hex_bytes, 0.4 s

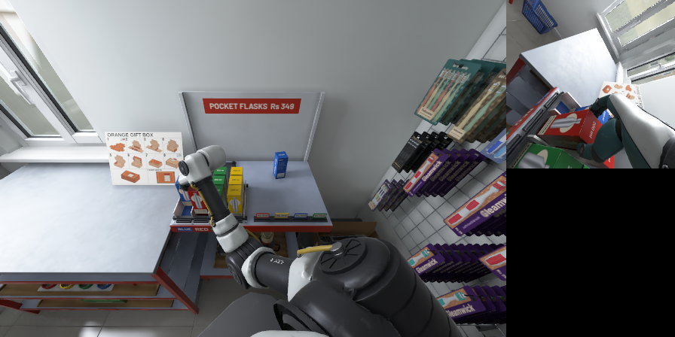R -231 503 468, 0 94 34, -100 0 0, 51, tips 15 12 124, 23 78 126, 6 78 126, -10 43 55, -22 41 50. Base. Head -40 40. Camera 674, 0 65 76, 100 0 0

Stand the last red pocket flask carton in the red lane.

8607FB8FB7FA8158009F0800800800800800800800800800800800800800800800800800800800800
